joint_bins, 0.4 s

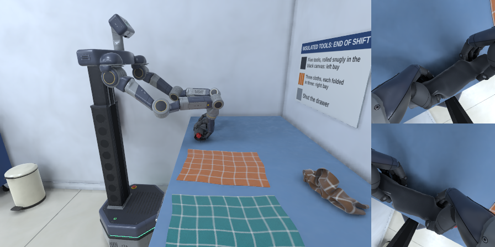R joints 5 60 -35 35 50 -103 27, 524 -80 873, -80 30 -52, 56 5 -83, 35, tips 14 18 124, 21 68 125, 4 68 125, -13 69 121, -27 74 109. L joints 0 61 -33 33 49 -101 30, 524 42 873, -80 -31 -52, -56 5 83, 30, tips 16 -24 124, 21 -72 126, 4 -66 125, -13 -65 122, -28 -63 109. Torso joints 602. Base. Camera 587 -1226 1282, -12 95 -30, 99 12 -4

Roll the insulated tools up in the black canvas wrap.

127 126 129 125 129 127 129 51 128 128 128 128 128 128 128 128 128 128 128 128 128 129 128 127 127 128 124 129 126 128 40 128 131 128 128 128 128 128 128 128 128 128 128 128 130 128 128 128 128 128
